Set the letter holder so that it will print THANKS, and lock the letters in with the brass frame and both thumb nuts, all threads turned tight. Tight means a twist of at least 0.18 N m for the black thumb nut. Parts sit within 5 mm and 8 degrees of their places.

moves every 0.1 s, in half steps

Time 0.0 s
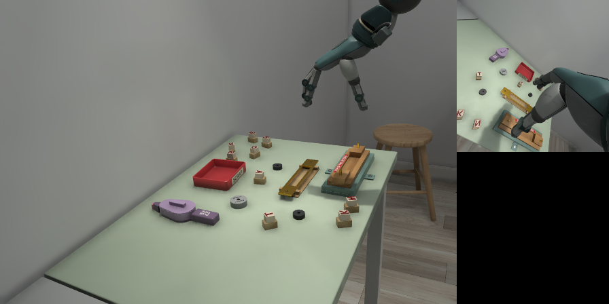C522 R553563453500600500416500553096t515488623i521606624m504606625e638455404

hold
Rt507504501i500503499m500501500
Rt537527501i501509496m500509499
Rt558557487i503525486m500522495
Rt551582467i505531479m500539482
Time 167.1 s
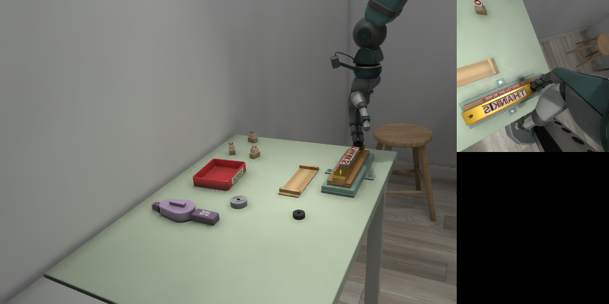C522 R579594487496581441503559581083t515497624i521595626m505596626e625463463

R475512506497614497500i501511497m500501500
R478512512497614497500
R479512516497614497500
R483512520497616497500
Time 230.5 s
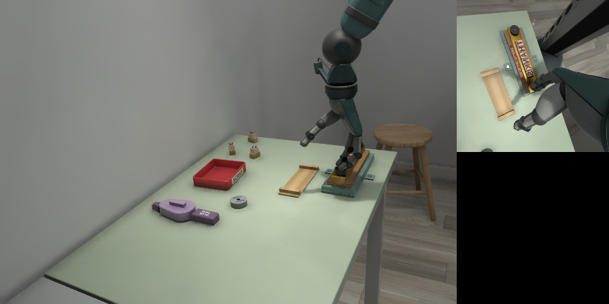C522 R550593460440580501580560498084t515497624i522595626m504597625e613466445

hold
R503502500i500514496m501500500
R504496498500496500500
R503494494501474501500i500512497m500499500
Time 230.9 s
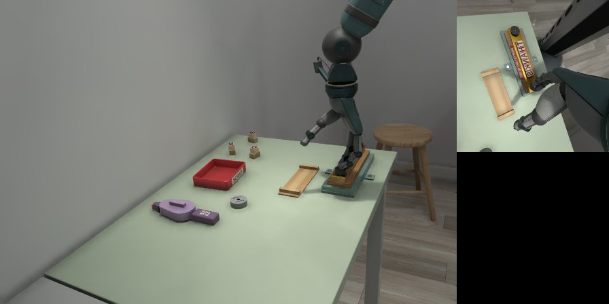C522 R550593460441580499580559501088t515497624i522603623m504597625e613465445

R503498489500446503500
R504500482500416500500i500502499m500499500
R507500479500396500500i501499500
R512500479499388501500i500493502
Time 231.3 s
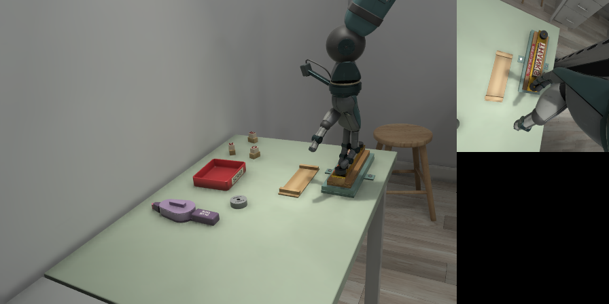C522 R552592455452580464564560547089t515497624i521607623m504597625e614465445

R517500480500386503500i500490503
R518500484500388500500i500490503
R521500487500388500500
R524500492500388500500i500498500
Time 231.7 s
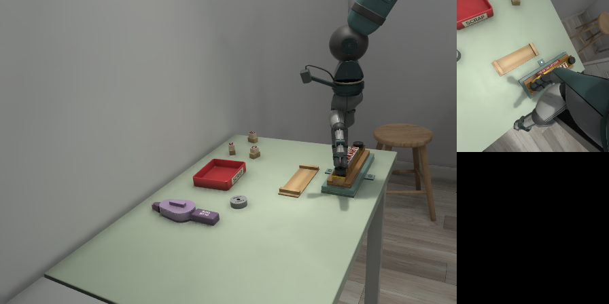C522 R557592451493580440510560579084t515498624i521596626m504597625e616464446

R527500498500386500500
R524500504500386500500
R523502508500386500500
R521502512500386500500
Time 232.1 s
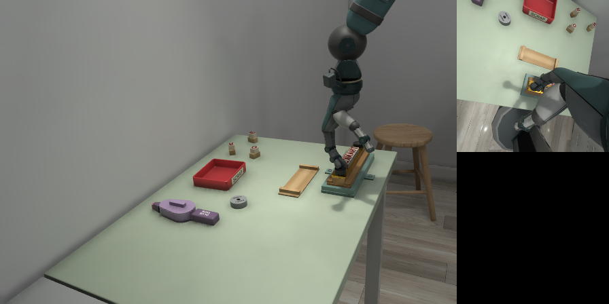C522 R564593452538580454449560561084t515497624i521596625m504597625e615464447

R520500517500386500500
R513500521500386500500
R510500524500384500500
R506500525500384500500
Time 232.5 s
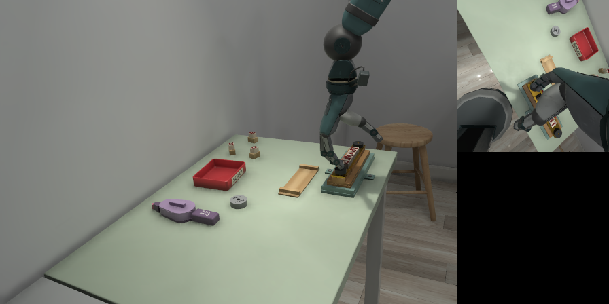C522 R568593458560580497420560504084t515497624i521596625m504597625e614465448

R501500525500384500500
R493500524500382500500
R489500523500382500500
R485500522500382500500
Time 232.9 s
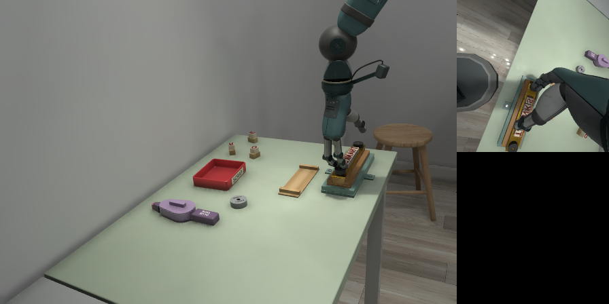C522 R566593465542580543444560443084t515497624i521596625m504597625e613466447

R482500519500382500500
R478500512500380500500
R475500506500380500500
R475500501500380500500
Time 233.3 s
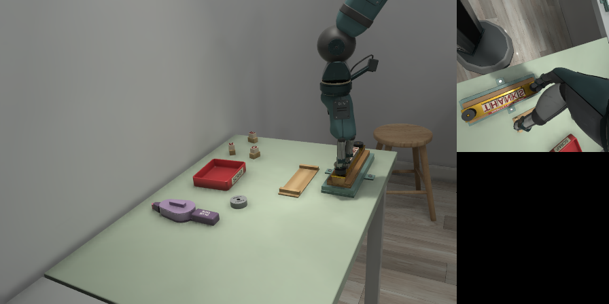C522 R559593468495580560506560420084t515497624i521596625m504597625e612466446

R474500498500380500500
R477500492500380500500
R479500488500386500500
R483500486500402500500
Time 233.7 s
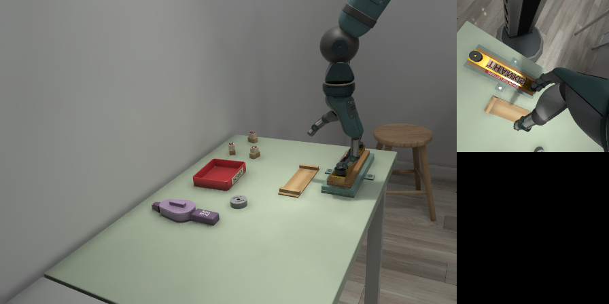C522 R553593465452580537563560451084t515497624i521596625m504597625e613466445

R487502488500424500500
R493510493500458500500
R499514499500490500500
R504512507500530500500
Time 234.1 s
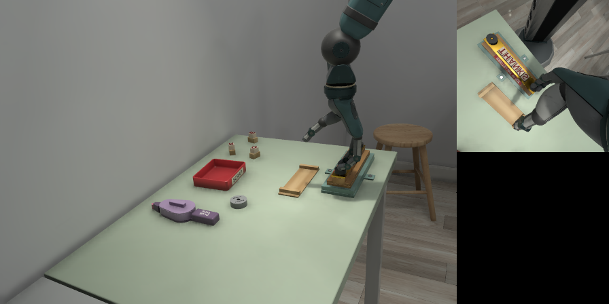C522 R552594464445580525573560467082t515497624i521593625m504596625e612466445

R507508513500564500500
R514508517500592500500i500504500
R519506518501610501500i500506500m500501501
R523506514501620501500i501507499
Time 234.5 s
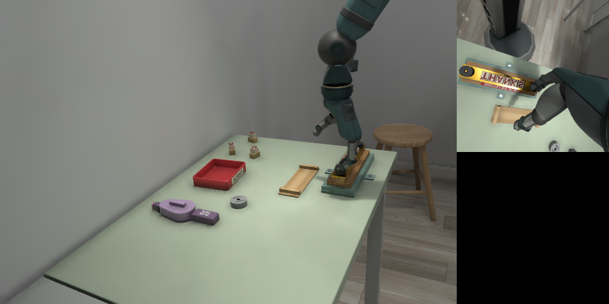C522 R556594467473580553537560429081t515497624i520592626m504595625e611467446

R527508509501622501500i501508499m500502501
R528508502501622501500i501508498
R530508498501622501500i501509498
R528508491500622500500
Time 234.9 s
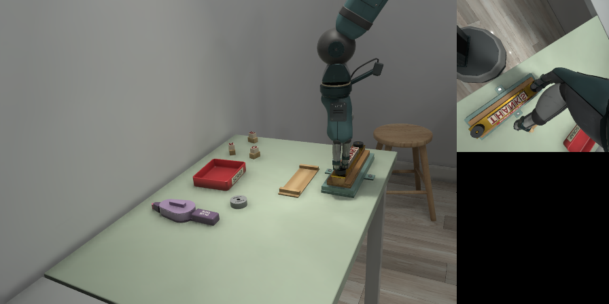C522 R563594467522580556470560426082t515497624i520593626m504596625e611467447

R527508487500622500500i502509498
R521508481500620500500i502509498
R518508478499620499500i502510498
R511508474499620499500m500501501
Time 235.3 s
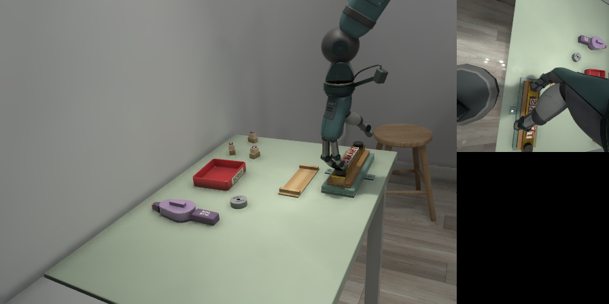C522 R568594462556580520424559474083t515497624i521595625m504596625e613466448

R507508473499620499500
R501510473499618499500i502510499
R495510473497618497500
R490510476498618496500
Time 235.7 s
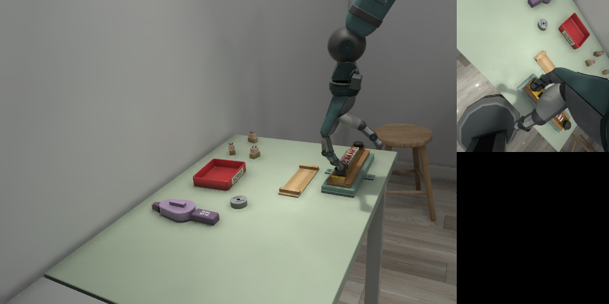C522 R567594455551581472428558538083t515497624i521594626m504596626e614465448

R485510478498616496500
R481510482498616496500i502511497
R478510485498616496500
R476510491498614496500
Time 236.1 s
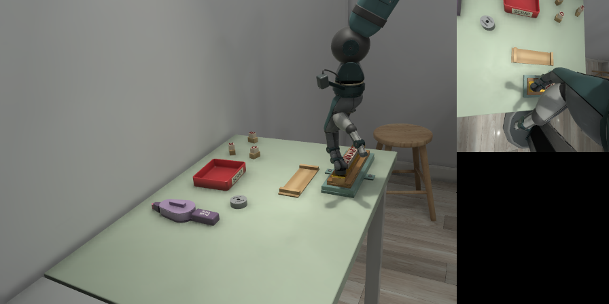C522 R561594451514580442479560577084t515497624i521595626m504596626e615464447

R476510496498614496500i502511497
R475512503498616496500
R476512508499616499500
R479512513499616499500
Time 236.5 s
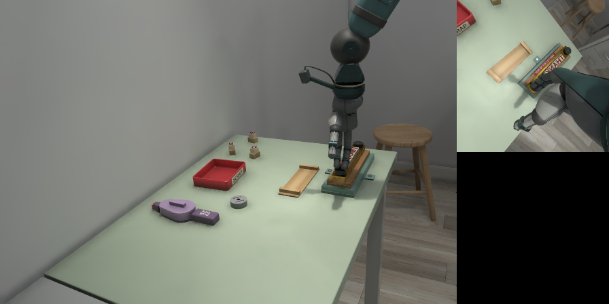C522 R554594452467580449541561568083t515497624i522595625m504596626e615464446

R481510517499616499500i501511498m499501500
R485510522499616499500
R489510523499614499500
R495512520500594500500m500501499
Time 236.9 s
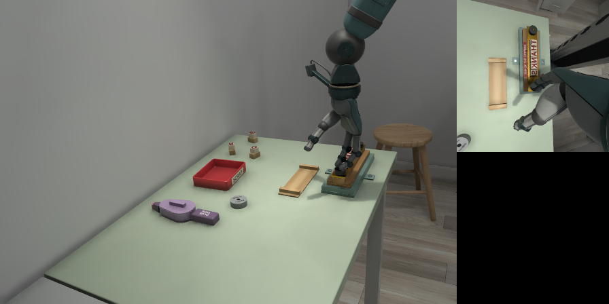C522 R550594458441580487578560518083t515497624i522595626m504596626e613465445

R499512516500570500500i500512497m500501499
R499510510500540500500
R499510504
Ri500513496m500499500
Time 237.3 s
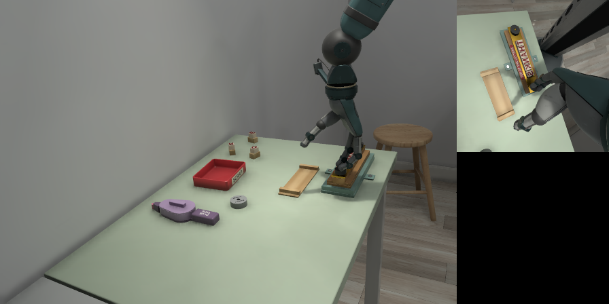C522 R550594460441580500580559499083t515497624i522595626m504597625e612466445

hold
Ri500513497
Ri499513497
R503502500
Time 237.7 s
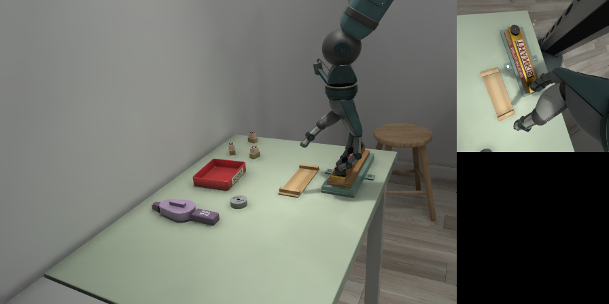C522 R550594460440580500580560499083t515497624i521595625m504596625e612466445

R504494498501498501500i499513497
R503494494501476501500
R503496489501450501500
R502500483500420500500i500503500
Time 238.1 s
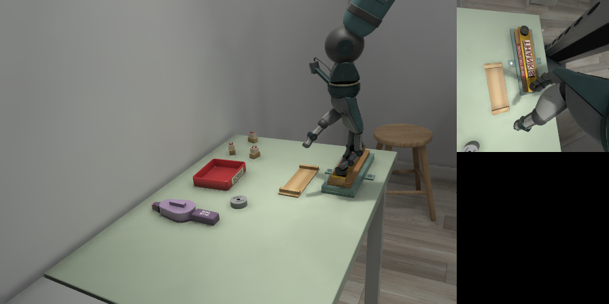C522 R551593458442580486578560519089t515497624i520606623m504596625e614465445

R505500480500398500500i501500501
R511500480499388501500i501496501
R515502481500388503500i501494501
R518502484499388501500i501492502
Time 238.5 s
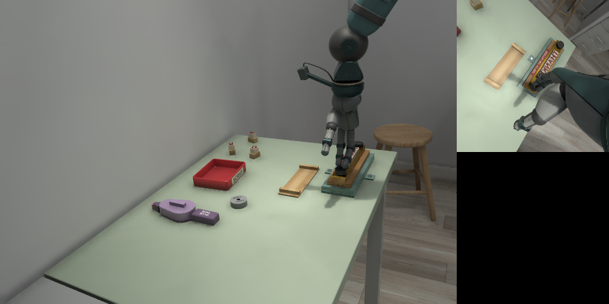C522 R554593452469580448541560568087t515497624i521602624m504596625e615464445

R521500487500386500500i500494501
R524500492500386500500i500495501
R525500497500388500500
R526500502500388500500
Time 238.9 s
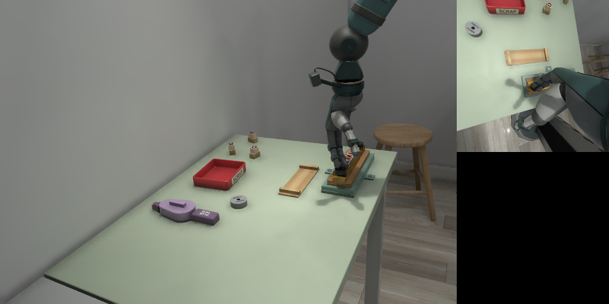C522 R561593451516580442479560577084t515497624i521596625m504596625e615464446

R523500508500386500500
R520500514500386500500
R519500518500386500500
R516500521500384500500
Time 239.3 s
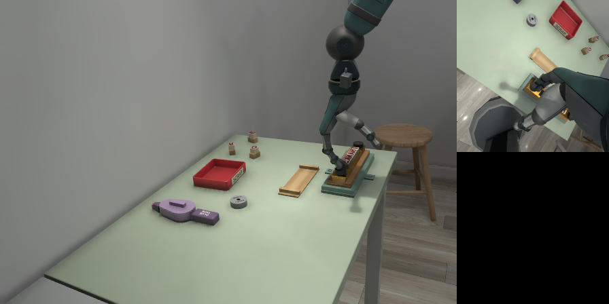C522 R566593454550580467433560544084t515497624i521596625m504596625e615465447

R512500522500384500500
R505500524500384500500
R501500525500384500500
R495500526500382500500
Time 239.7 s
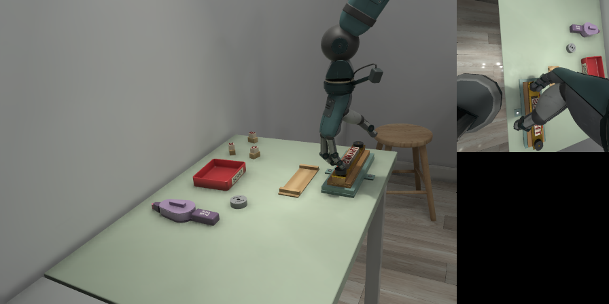C522 R568593462556580521425560472084t515497624i521596625m504596625e614466448

R491500524500382500500
R485500522500382500500
R481500517500380500500
R478500512500380500500
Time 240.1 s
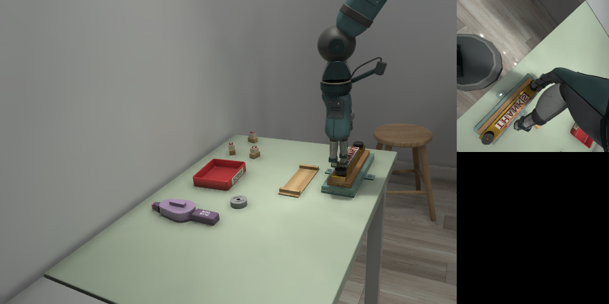C522 R563593467521580557472560425084t515497624i521596625m504596625e612466447

R476500508500380500500
R473500502500380500500
R474500498500382500500
R476500491500382500500
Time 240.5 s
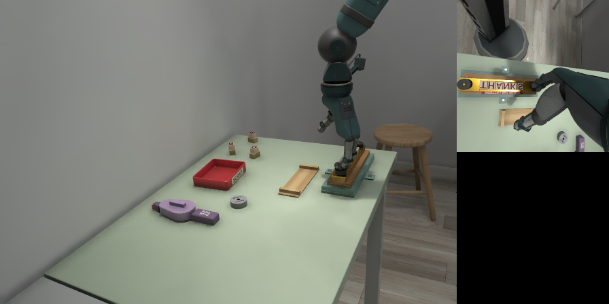C522 R555593467471580553538560430084t515497624i521596625m504596625e612466446

R479500488500384500500
R483500486500400500500
R488502486500424500500
R494510492500456500500
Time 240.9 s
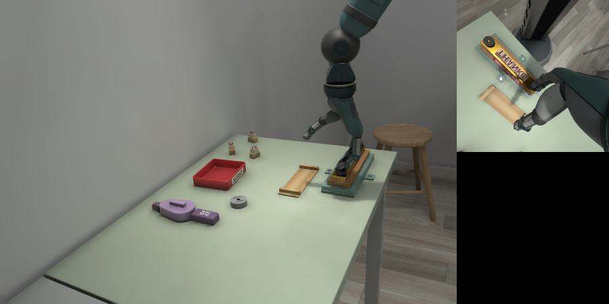C522 R551593463445580524573560468084t515497624i521596625m504596625e613466445

R497516500500490500500
R503512508500530500500
R506508514500562500500
R513508518500592500500i501504500
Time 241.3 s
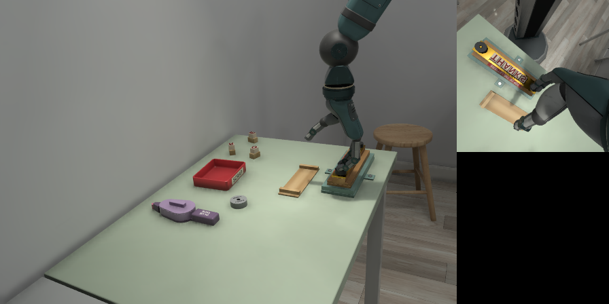C522 R553594465454580538563559450081t515497624i520591626m504595625e611467445

R520506517501610501500i501506499m501501501
R526506514501620501500i502507499
R528506508501622501500i502508499m501502501
R531508502501622501500i502508499
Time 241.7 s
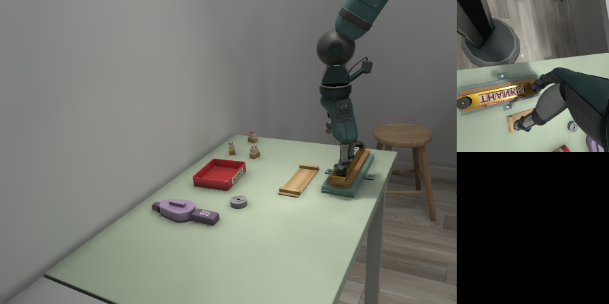C522 R559594468497580560504560420081t515497624i521592626m504595625e611467447

R530508498500620500500i502509499
R528508491500622500500i502510498m500503500
R527508484500622500500i502510498
R522508480500622500500i502511498
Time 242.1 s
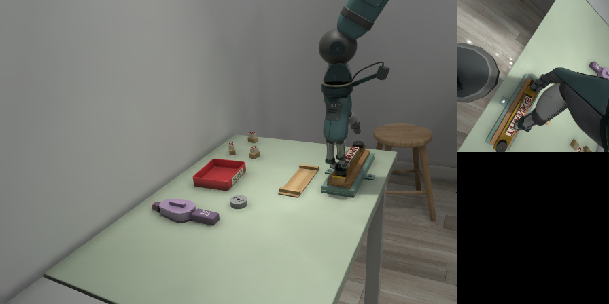C522 R566594465543580542442560445082t515497624i521592626m504595625e612467448

R518508476499620499500i502512498
R511508474499620499500m500503501
R505508472499618499500i502513497
R499508472499618499500
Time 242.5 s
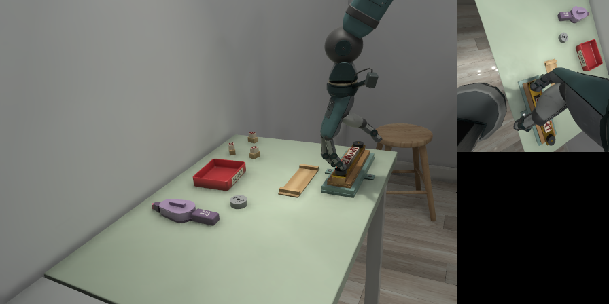C522 R568594458559581496419559507083t515497624i521594626m505595626e613466448

R492510473497618497500i502513497m500503500
R487510476498616496500
R483510478497616497500
R478510482497616497500i502513497m499503500
